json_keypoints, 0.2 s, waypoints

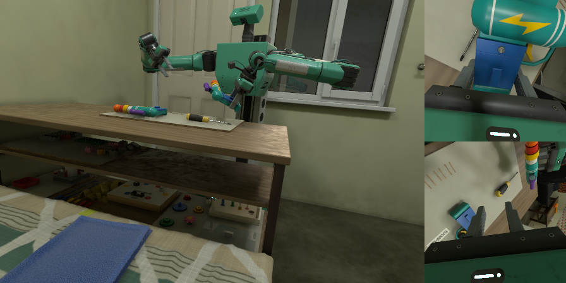R 538 -195 982, 0 71 -70, 1 70 71, 35. L 516 158 861, 3 -47 -88, -77 -57 28, 64. Camera 1447 623 921, -84 -49 -23, -52 85 8
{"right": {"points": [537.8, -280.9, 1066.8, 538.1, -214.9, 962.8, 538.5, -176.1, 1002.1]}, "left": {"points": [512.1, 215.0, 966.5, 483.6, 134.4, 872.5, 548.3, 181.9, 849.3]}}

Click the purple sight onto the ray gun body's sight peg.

{"right": {"points": [537.9, -292.9, 1066.3, 538.0, -227.4, 962.0, 538.4, -188.4, 1001.2]}, "left": {"points": [491.6, 175.8, 965.4, 473.4, 102.1, 865.5, 512.1, 160.4, 842.6]}}
